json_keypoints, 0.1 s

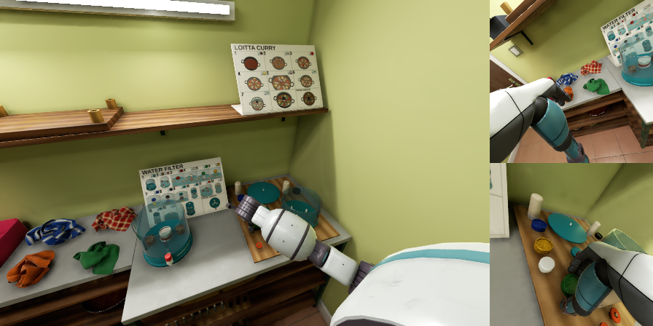R 600 -433 30, 0 0 -100, 42 -91 0, 61, tips 21 17 153, 33 98 155, 9 99 155. L 550 372 286, 0 0 -100, -100 0 0, 119, tips 21 13 152, 30 -130 154, 6 -130 154. Base. Head -33 31. Camera 118 -49 762, 72 -47 -52, -55 -84 0
{"right": {"points": [599.9, -433.1, 150.1, 583.4, -396.9, 29.9, 617.4, -470.1, 30.3], "thumb": [21.2, 17.4, 153.3], "index": [33.5, 98.3, 154.6], "middle": [9.4, 98.7, 154.8]}, "left": {"points": [550.2, 371.7, 406.4, 480.6, 371.6, 286.5, 619.6, 371.7, 286.4], "thumb": [21.4, 13.5, 151.9], "index": [29.9, -129.6, 153.6], "middle": [5.7, -130.1, 154.5]}, "base": [0.0, 0.0, 0.000], "head": [-0.578, 0.542]}

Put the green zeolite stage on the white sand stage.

{"right": {"points": [599.8, -433.1, 150.2, 584.4, -399.2, 30.0, 616.2, -467.7, 30.4], "thumb": [21.2, 22.4, 153.3], "index": [33.5, 95.3, 154.7], "middle": [9.4, 94.7, 154.8]}, "left": {"points": [550.2, 371.7, 406.3, 480.6, 371.6, 286.4, 619.6, 371.8, 286.2]}, "base": [-0.1, -0.1, 0.000]}
